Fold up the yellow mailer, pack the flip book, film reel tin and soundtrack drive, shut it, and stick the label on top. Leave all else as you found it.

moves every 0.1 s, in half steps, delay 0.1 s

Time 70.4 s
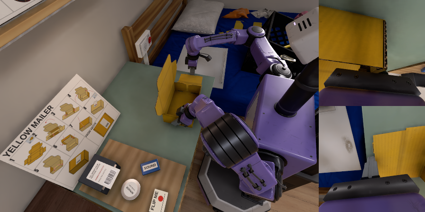C553 R532690448501600501477501403000e614642462 L498687359446582518469500405014e525587286

R498488492504506522500
R497490490502510522500
R497490490502514522500
R496490493500518523500
R496484493495514520500
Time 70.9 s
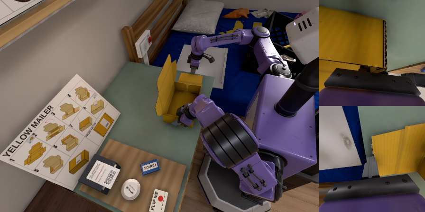C553 R532689448488599504472501404000e620643462 L498687359446582518469500405014e525587286

R495476491490510515500
R495466489481504514500
R494458485473502514500
R492452479467500517500
R489448476462502519500
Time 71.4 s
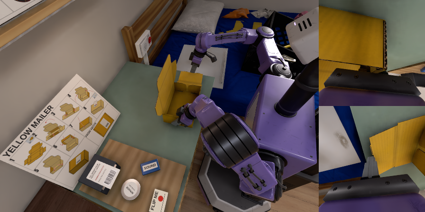C553 R532684447477597499466491406000e626643461 L498687359446582517469500405014e525587286

R487446468458502520500
R483446463454502521500
R481448453452502522500
R477450448452502522500
R474454443453500524500
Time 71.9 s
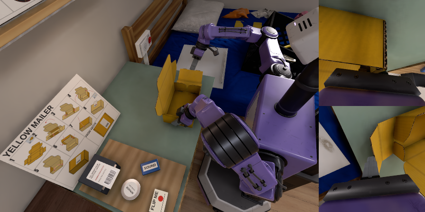C553 R529674441464590473468462413000e630644460 L498687359446582517470500405014e525587287

R470460438456498523500
R464470431471498516500
R459480426492498508520e462496506
R457484429512498499500
R457486437526500495540
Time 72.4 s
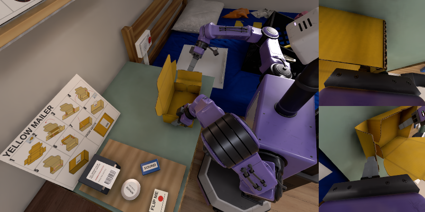C553 R524666429455576453475439425003e630644461 L498687359446582517470500405014e525587287

R461492451533502493530
R466500462536504494527
R473510470532504497500
R480518472527504501500
R485532469518504503500
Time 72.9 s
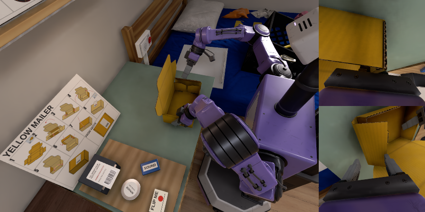C553 R517665419458585469473456415070e617639461 L498687359446582518470500405014e525587287

R485540463510504506500
R487534460507504509500
R487524460508506512483
R491524469519506515500e487504499
R496530478527508515500e488506501
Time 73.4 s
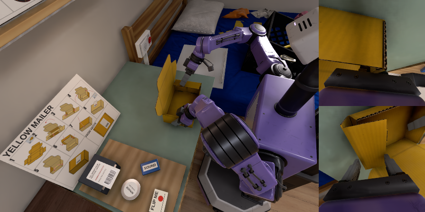C553 R514671412453586479471463412070e613638461 L498687359446582518469500405014e525587286

R497526488524506512500
R498518494
hold
hold
hold
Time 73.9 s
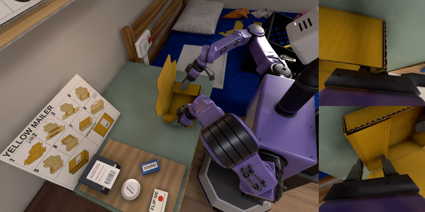C553 R513675409446584492470472409053e611639461 L498687359446582518469500405014e525587287

hold
hold
hold
R501518502514502504500
R501534504528502511497
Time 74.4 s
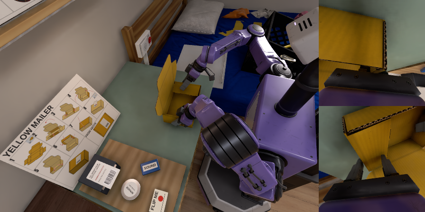C553 R513675409446584492470472409053e611639461 L498687359446582518469500405014e525587287

R502546506538502510500
R503546510541502507495
R504544513535502500500
R503540518531502498490
R506530521524500495500
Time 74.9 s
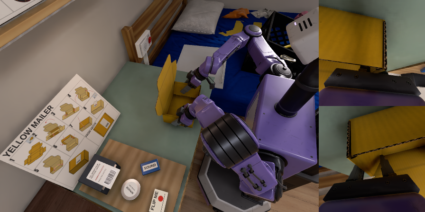C553 R514683410442581512470493405037e608639461 L498687359446582518469500405014e525587287

R506518521519500495487
R505508517515500494500
R503504518515502494490
R502502514509502495490
R499502511503500497490
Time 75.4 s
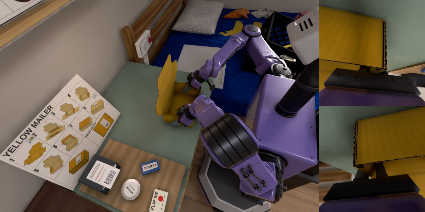C553 R515684412444580519470502405021e606639461 L498687359446582518469500405014e525587287

R498502509499500498490
R497502505501500498492
R497502505502500499493
R499502502502500499493
R499502502502500499494
R499502502502500499494
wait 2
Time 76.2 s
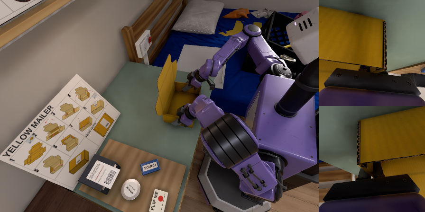C553 R515684413444581519470502405013e607639461 L498687359446582518469500405014e525587287

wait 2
R497510503502500499507
R497516503
R497524503
R499530502499500498507
R499532502499500498507
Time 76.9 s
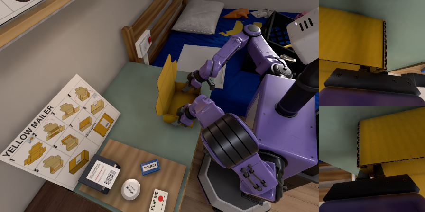C553 R515685413444580520470502405014e606639461 L498687359446582518469500405014e525587287

R499530502
R497524503
hold
R497520503
hold
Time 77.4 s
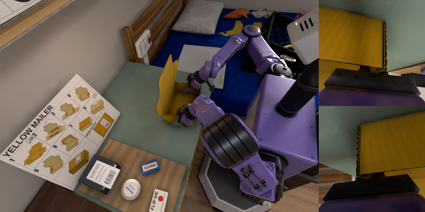C553 R515687413445581519470502405014e606639461 L498687359446582518469500405014e525587287

hold
R497506503499500502520e507512504 L496502501502500506520
R496486501497500505500 L495486504e507496496
R496444501497500505500 L493446506e515490471
R496402501500498506500 L495402504e508492440
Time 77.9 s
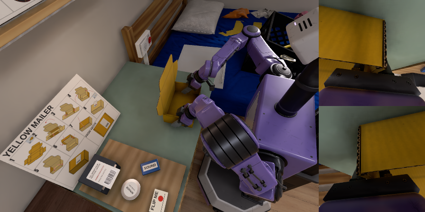C553 R515687413446582518470501405034e606640461 L498687359446582518469500405034e525587286

R499378502498488507500 L496376493499502504500e485506409
R501378502496476509500 L497378476498506501500e470522394
R497396505493460512500 L490412455491518496500e464536386
R496412509492444517500 L482450436486530494500e464550379
R496422509491434519500 L479484419481540491500e466562372
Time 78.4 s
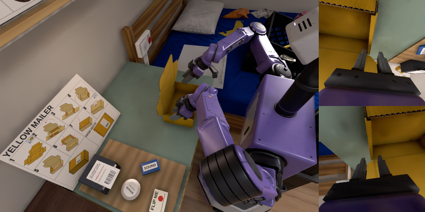C553 R515665414439579508483497401034e612636461 L497666356446582519464498407034e522589270

R499424511489430522500 L480502408481546491500e470576369
R499424511489430522500 L479510402480546489500e478588369
R499424513488430522500 L480514400480548489540e481604374
R501424512488428522500 L480516400480548489540e490614382
R503424512488428524500 L482518399480548489540e496624395
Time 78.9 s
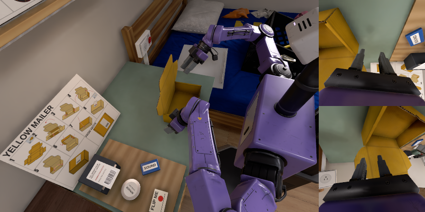C553 R515651416434570472530491405034e624640461 L493665338458588524438491422058e517603245

R503426512490428524500 L480518400478546489500e503626406
R501430512490428524500 L480518398478546489500
R495436512488428524500 L480516398478546489500
R483446513488428522500 L479516396478548488500
R457464516487428520500 L480514398478548488500
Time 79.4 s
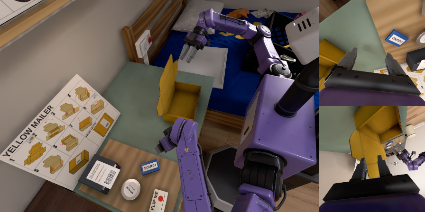C553 R515637418447558438572492431034e621641461 L488668319471593523416487447083e517627225

R432484517486430518500 L480514398478548488500
R427500514487440514500 L479516396478548489500
R438506509491456511500 L479516396480548489500
R462506504 L479514394480548489500
L480512393478548489500
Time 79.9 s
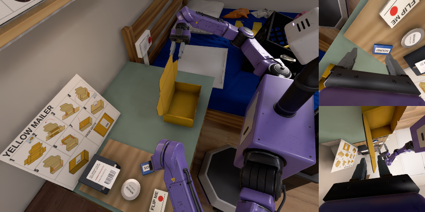C553 R504634422472547417594497467034e598640459 L484671299485597517403489479083e523644217

R494502502501496502500 L481512395478548489500
L479512396478546488500e518530491
L477512394478546488500e520524490
Re500506500 L477512396478546489500
L482510414483538490500
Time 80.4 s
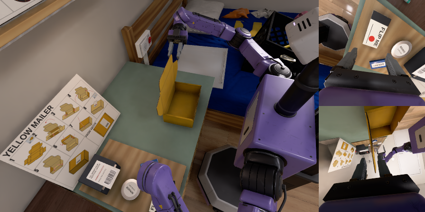C553 R502634422474547416595498470034e594640458 L480673278496600507401495511083e528654215

L487508437488528493500
L492506463491518496500
hold
R500500500 L500502492
hold
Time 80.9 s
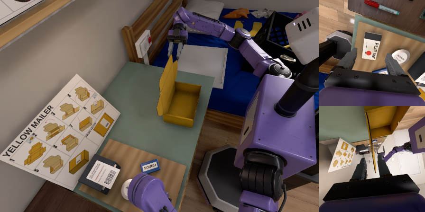C553 R502634422474547416595498470034e593640458 L477674268500600500404500527083e530656214

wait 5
L499498498
hold
hold
hold
R495516474 L504526499e510510497
R490532451501500502500 L506552498e519522495
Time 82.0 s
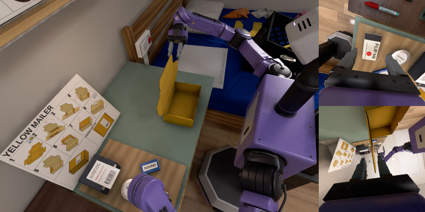C553 R502634422474547416595498470034e593640458 L477674268500600500404500527083e530656214

R484546430 L506572498
R481548426 L504574499
R483542438 L502556499
R487532454 L501536502
R492520471 L501518502
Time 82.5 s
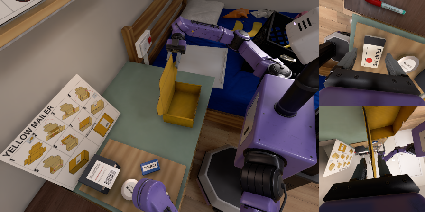C553 R499642410474547416595499470034e593643458 L478685267500600500404500527083e534661213

hold
hold
R499500498501502502466 L500500500500500500464
hold
hold
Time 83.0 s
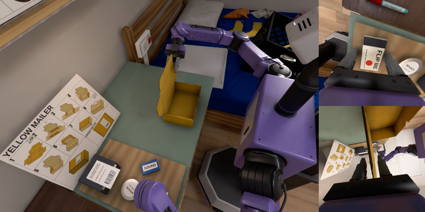C553 R498644407474547416595499470034e593644458 L478687268500600500404500527065e534662213

R500500500500500500500
hold
hold
L500454500500500500490
L501410504
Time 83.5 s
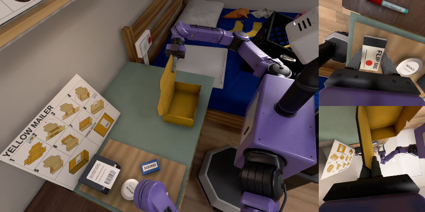C553 R498644407473547416595499469007e593644458 L478687268500600500404500527054e534662213

L505384519500494500500
L511386540500488500500
L519416567500474500500
L524446587500464500500
L529474604502454499500
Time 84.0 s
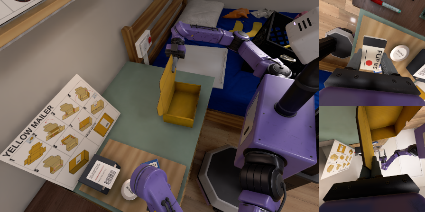C553 R498644407473547416595499469007e593644458 L480668274499600499402499519054e528651214

L534490613502450499500
L536498621502448499500
L535502623502448499500
L535504625502448499500
L535504625502448499500
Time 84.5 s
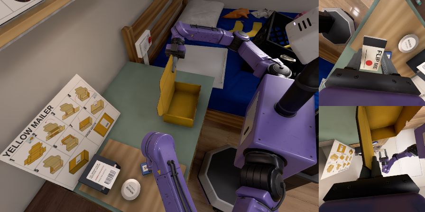C553 R498644407473547416595499469007e593644458 L486666296500600499401500485054e518637222

L535504625502448499500
L535504625502446501500
L536504627502446501500e458430593
L536504627502446501500e462434600
L536504627502448501500e468438607
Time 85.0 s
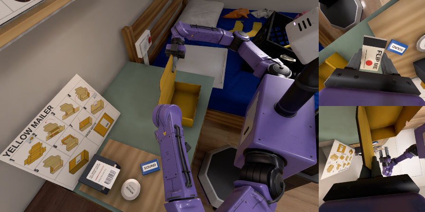C553 R498644407473547416595499469007e593644458 L493667321500600499413499451054e509621237

L535504625502448501500e475438611
L535502625502448501500e484442614
L535502625502448501500e492446619
L535504625504446501500e499452621
L534504628504446501500e507456623
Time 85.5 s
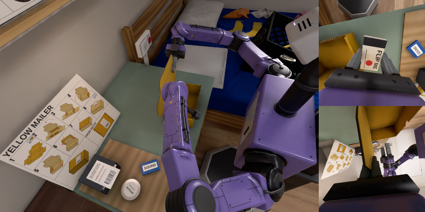C553 R498644407473547416595499469007e593644458 L501667345500600499435499424054e504609260

L533504626502446499500e514462625
L532502622502450499500e519470621
L526502601502458501500
L519502576502468501500
L510502545
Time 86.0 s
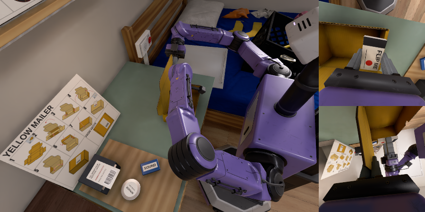C553 R498644407473547416595499469007e593644458 L507668368500600499463499407054e507602284

L504500522
hold
hold
hold
L496536501
L494574502e478528510
